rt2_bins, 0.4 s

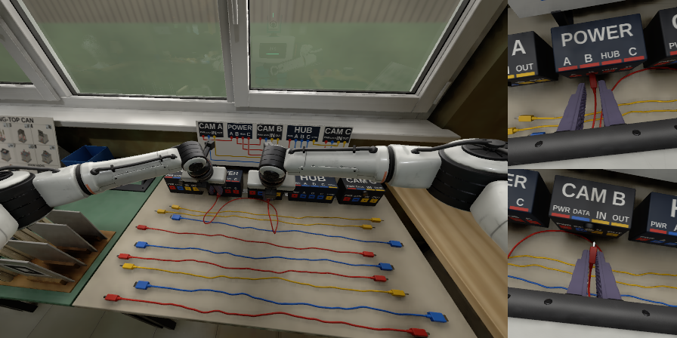R 557 -10 90, 39 1 -92, 1 -100 0, 12. L 583 192 73, 39 0 -92, 0 -100 0, 23. Base. Camera 154 7 561, 76 7 -65, 9 -100 0

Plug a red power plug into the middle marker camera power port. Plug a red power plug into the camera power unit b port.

0 133 160 121 128 128 128 254 103 172 151 128 128 128 210 128 128 128
